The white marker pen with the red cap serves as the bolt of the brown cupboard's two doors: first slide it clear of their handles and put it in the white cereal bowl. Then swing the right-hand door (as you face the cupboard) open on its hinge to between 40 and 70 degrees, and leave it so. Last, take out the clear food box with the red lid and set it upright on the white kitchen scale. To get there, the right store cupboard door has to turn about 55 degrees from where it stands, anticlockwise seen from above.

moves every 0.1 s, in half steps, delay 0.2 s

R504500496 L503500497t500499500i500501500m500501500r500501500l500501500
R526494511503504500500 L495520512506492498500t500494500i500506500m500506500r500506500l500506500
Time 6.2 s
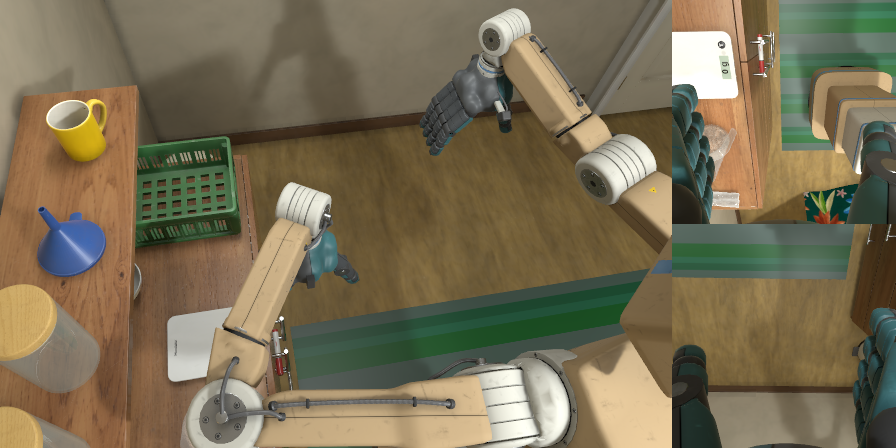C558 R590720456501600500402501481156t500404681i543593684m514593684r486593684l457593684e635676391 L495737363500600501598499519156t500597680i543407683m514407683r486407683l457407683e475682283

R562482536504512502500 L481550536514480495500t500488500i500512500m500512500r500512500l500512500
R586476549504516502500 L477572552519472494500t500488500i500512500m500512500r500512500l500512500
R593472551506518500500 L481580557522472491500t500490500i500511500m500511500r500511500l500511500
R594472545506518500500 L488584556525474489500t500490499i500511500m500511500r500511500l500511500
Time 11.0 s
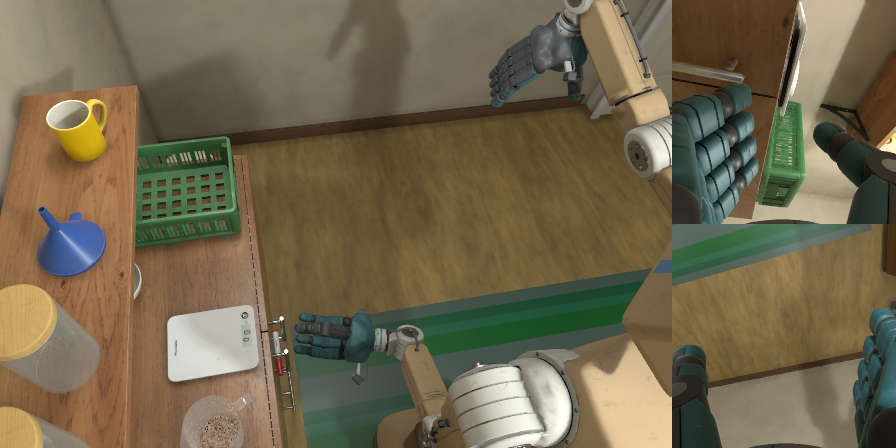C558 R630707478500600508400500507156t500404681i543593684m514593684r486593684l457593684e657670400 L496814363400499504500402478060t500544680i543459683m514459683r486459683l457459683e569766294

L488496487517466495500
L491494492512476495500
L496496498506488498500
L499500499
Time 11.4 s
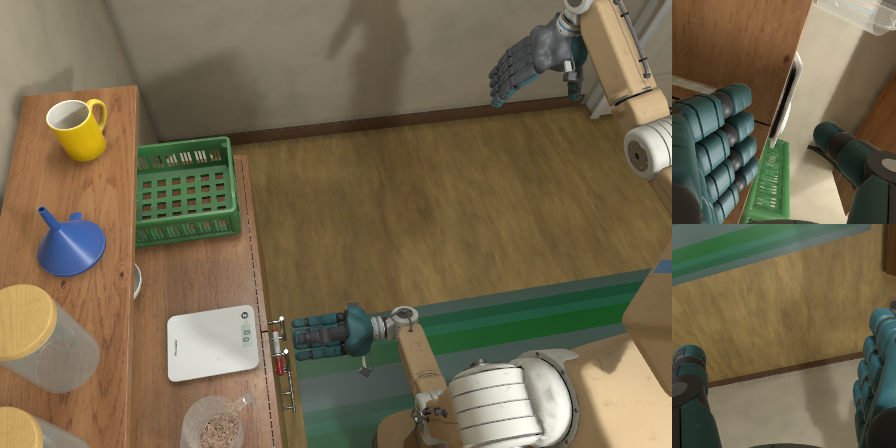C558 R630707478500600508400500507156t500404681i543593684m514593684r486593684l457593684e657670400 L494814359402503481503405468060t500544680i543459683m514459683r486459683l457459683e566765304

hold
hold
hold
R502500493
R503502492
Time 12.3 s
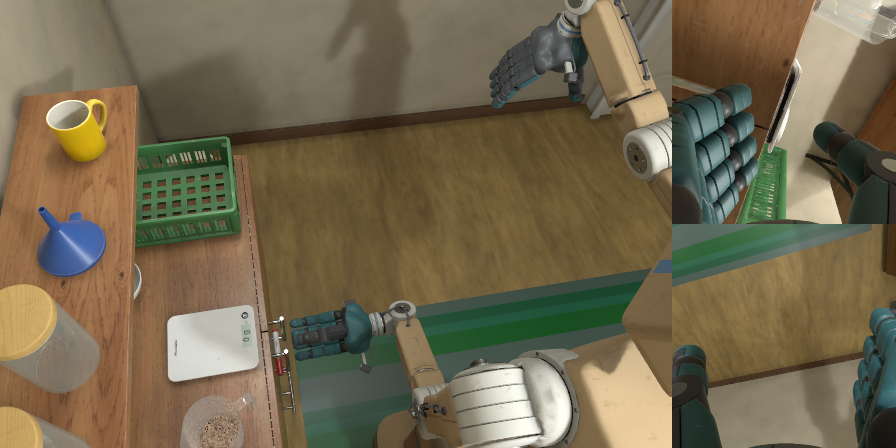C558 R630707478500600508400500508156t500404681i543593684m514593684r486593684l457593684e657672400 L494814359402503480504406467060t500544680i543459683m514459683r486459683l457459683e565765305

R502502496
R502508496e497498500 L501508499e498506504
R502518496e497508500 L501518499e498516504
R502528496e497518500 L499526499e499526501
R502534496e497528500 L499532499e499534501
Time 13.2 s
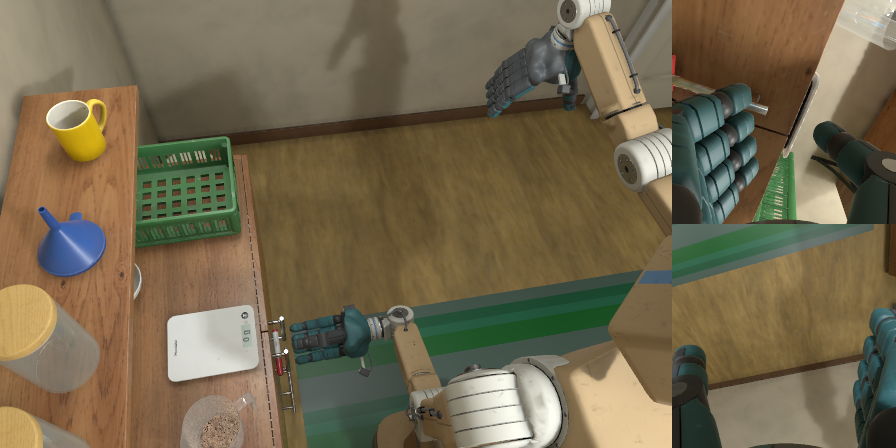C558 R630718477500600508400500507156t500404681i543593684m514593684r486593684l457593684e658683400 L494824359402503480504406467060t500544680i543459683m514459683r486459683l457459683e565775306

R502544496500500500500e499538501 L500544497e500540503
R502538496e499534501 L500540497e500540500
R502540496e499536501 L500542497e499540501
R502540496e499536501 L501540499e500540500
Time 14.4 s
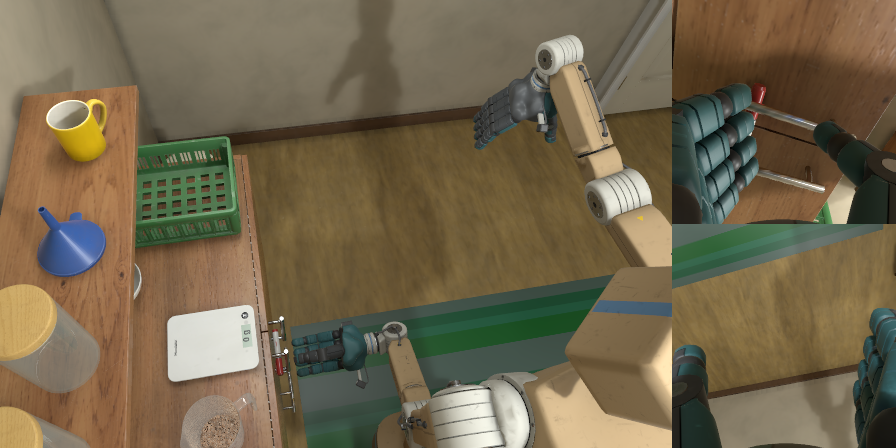C558 R630748478501600507400500508156t500404681i543593684m514593684r486593684l457593684e658715403 L494853359402503480504406467060t500544680i543459683m514459683r486459683l457459683e565802306

R501552499e498538504 L500538500e500540500
R500556500e498542504 L501542499e500540503
R500556500497500500500e497542505 L501542499e500540503
R501554499e497538505 L501540499e500542500
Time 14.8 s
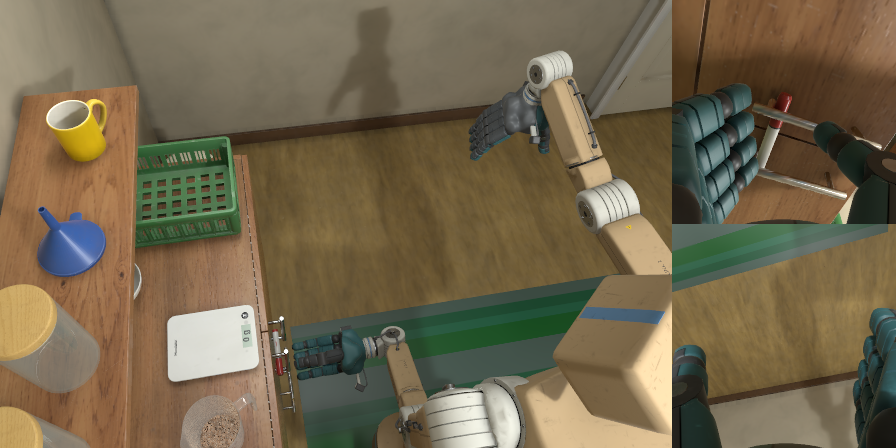C558 R630760478501600506400501508156t500404681i543593684m514593684r486593684l457593684e658726404 L494862359402503479504406467060t500544680i543459683m514459683r486459683l457459683e565812306

R501556499497500500500e497542505 L500540500e500542500
R500558500e497544505 L500540500e500542500
R500558500497500500500e497544505 L500542500e500542500
R501560499e497546505 L501542499e500544500
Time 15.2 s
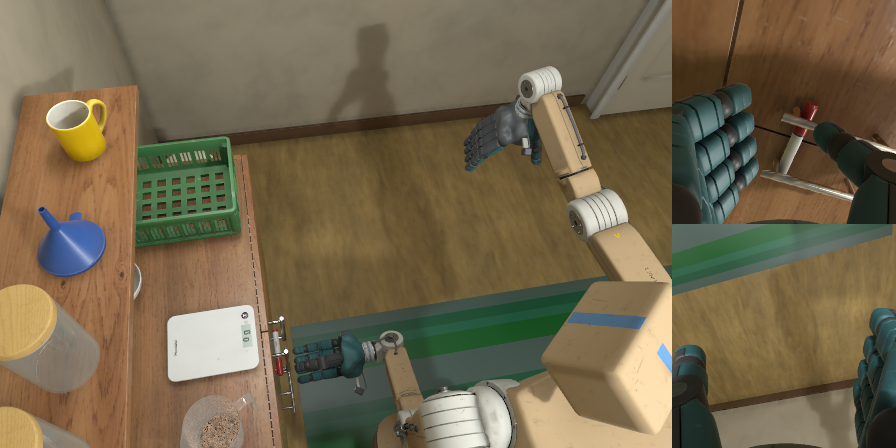C558 R630772479501600504400501508156t500404681i543593684m514593684r486593684l457593684e657736405 L494871359402503479504406467060t500544680i543459683m514459683r486459683l457459683e565821306

R501560499497500500500e497546505 L501540499e500542500
R501554499497500500500e495540507 L501534499e500542497
R500542500e497534508 L500528500e502542493
R501528499e497524505 L500520500e500530494
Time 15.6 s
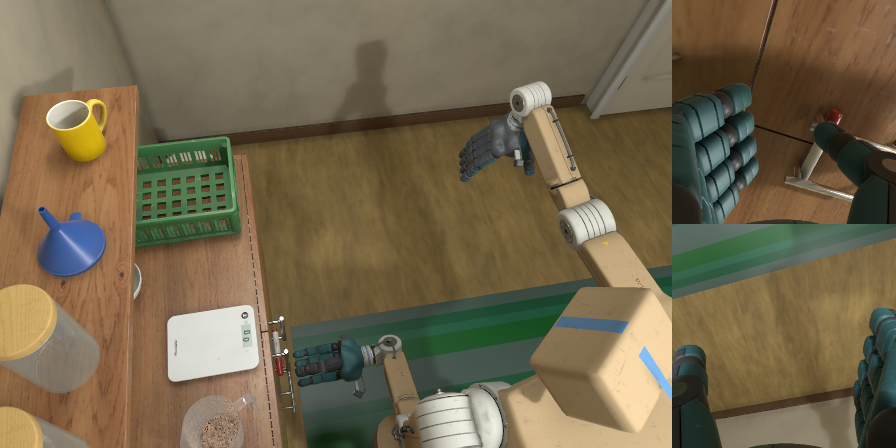C558 R630785479502600501400502508156t500404681i543593684m514593684r486593684l457593684e657747406 L494879359402503479504406467060t500544680i543459683m514459683r486459683l457459683e565831305

R500516497500500500500 L500510500e500514500
Le498502504
hold
hold
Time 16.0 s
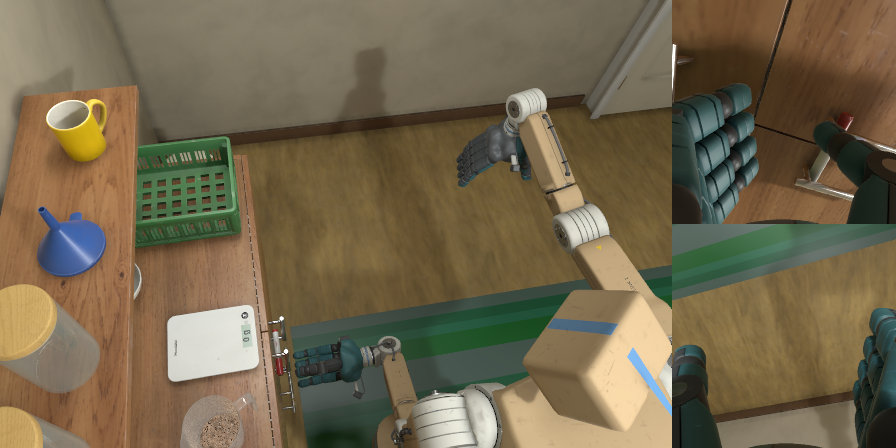C558 R630788479502600501400502507156t500404681i543593684m514593684r486593684l457593684e657752407 L494881359402503479504406467060t500544680i543459683m514459683r486459683l457459683e565835304

hold
L490492485500502500500
L478480472501504499500
L474476464501504499500
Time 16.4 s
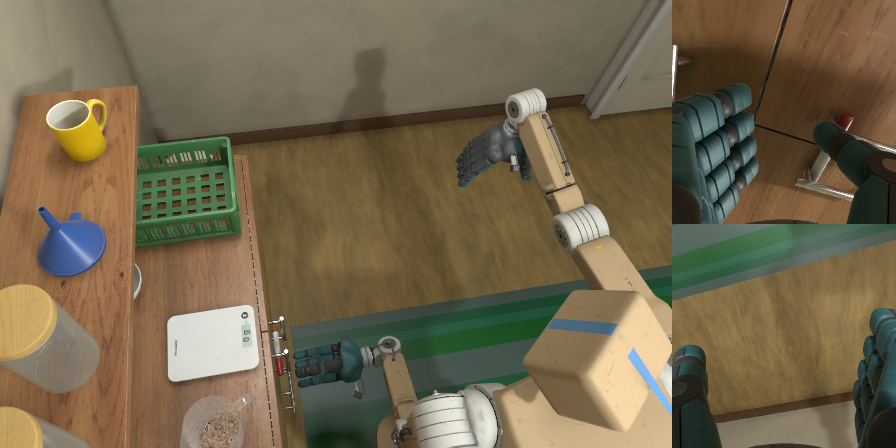C558 R629789480502600501400502507156t500404681i543593684m514593684r486593684l457593684e657752407 L493881358402503480504406467060t500544680i543459683m514459683r486459683l457459683e565835302

L474474467503504500500
L474476467501504501500
L473478470501504501500
L475484484
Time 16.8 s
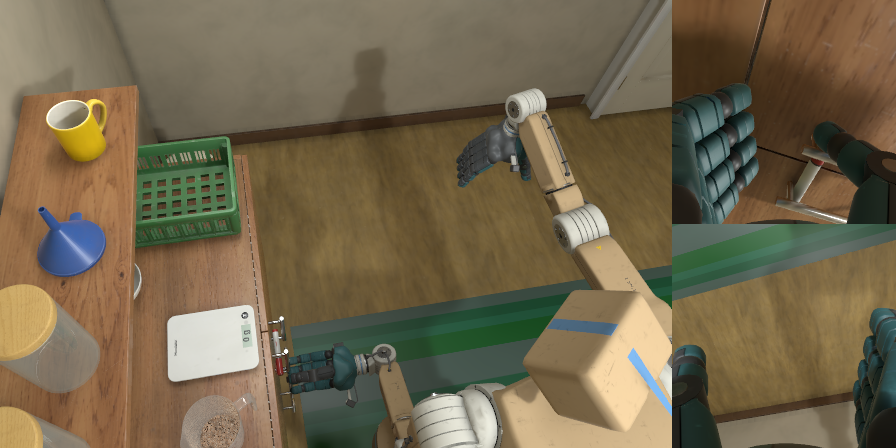C558 R630789479502600501400502508156t500404681i543593684m514593684r486593684l457593684e657752407 L487875351402505483501406466060t500544680i543459683m514459683r486459683l457459683e565835290

L477492501
L485498510500500500500
R503502497 L494502514
L498500515
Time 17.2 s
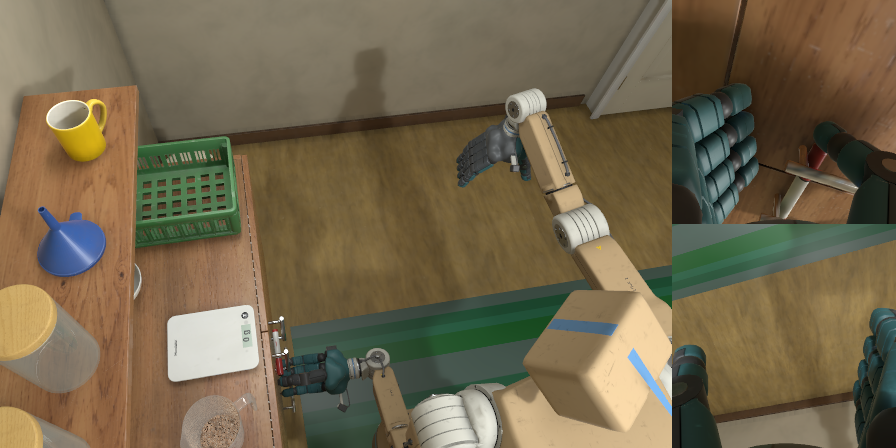C558 R629789479502600501400502508156t500404681i543593684m514593684r486593684l457593684e657752407 L482873350401505484501406466060t500544680i543459683m514459683r486459683l457459683e562835287

L498500515
L496502514
L498502513
L499500508
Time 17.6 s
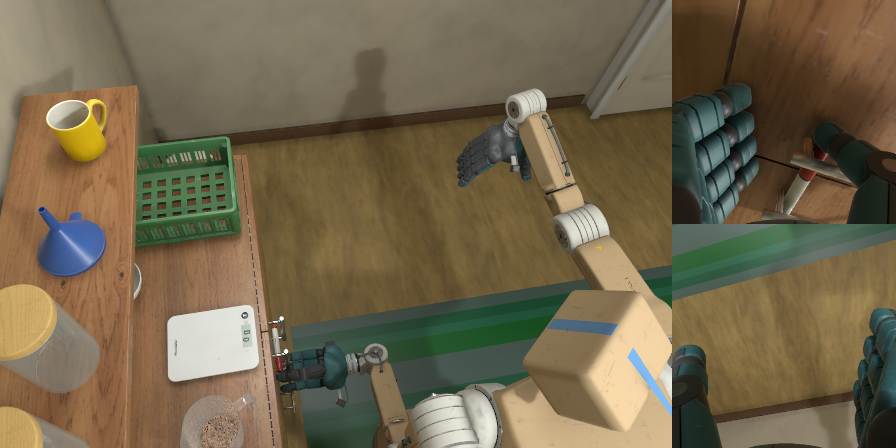C558 R630789479502600501400502507156t500404681i543593684m514593684r486593684l457593684e657752407 L481873354401505484501406466060t500544680i543459683m514459683r486459683l457459683e560835291

hold
hold
L521508484503498503500t500498500i500503500m500503500r500503500l500503500
R500500497 L541516474505494506500t500492500i500508500m500508500r500508500l500508500
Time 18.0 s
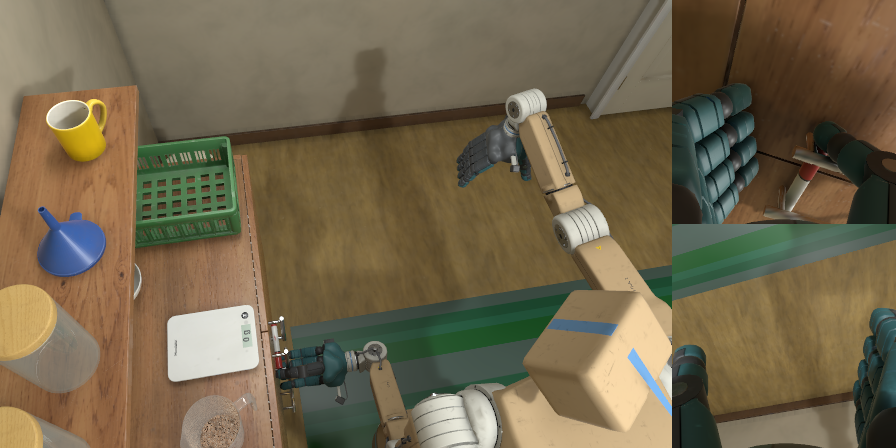C558 R630789479502600501400502507156t500404681i543593684m514593684r486593684l457593684e657752407 L481873355401505484501406465060t500544680i543459683m514459683r486459683l457459683e560835292

L557522495511490506500t500488500i500512500m500512500r500512500l500512500
L560522532517488504500t500488500i500512500m500512500r500512500l500512500
L544510568514492498500t500492500i500501500m500501500r500501500l500501500
L520496589508498491500t500495499i500502500m500502500r500502500l500502500
